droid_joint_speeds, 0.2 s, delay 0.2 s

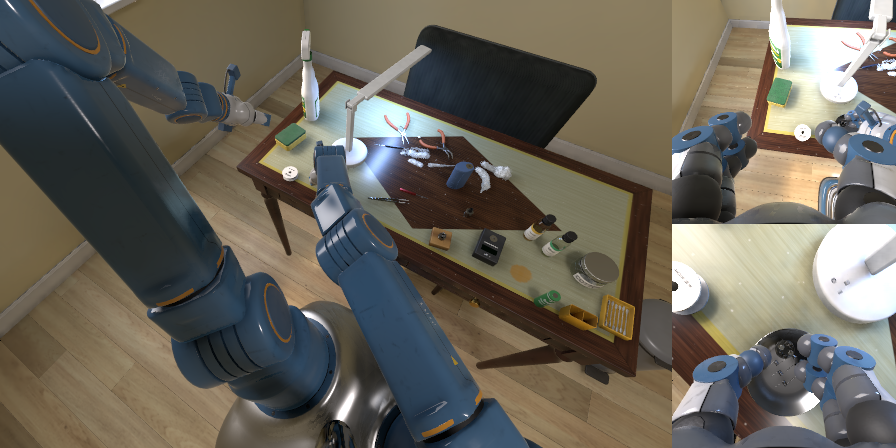R joints -60 106 -49 37 46 35 78, 511 353 37, 38 28 -88, 72 -69 9, 23, tips 0 -24 116, 15 22 118, -15 22 117. L joints 48 13 -2 115 82 18 -31, 426 523 263, 70 12 -70, 17 -99 0, 58, tips 0 41 116, 15 -39 117, -15 -39 117. Torso joints 185. Camera 37 35 752, 42 26 -87, 52 -85 0

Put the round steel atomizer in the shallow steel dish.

[-0.18, -0.29, 0.16, 0.51, 0.05, -0.13, -0.25, 0.80, 0.000, 0.000, 0.000, 0.000, 0.000, 0.000, 0.000, 0.000, 0.000, 0.00, 0.00, 0.00, 0.00, 0.00, 0.00, -0.01, 0.49, 0.000, 0.000, 0.000, 0.000, 0.000, 0.000, 0.000, 0.000, 0.000, 0.000]
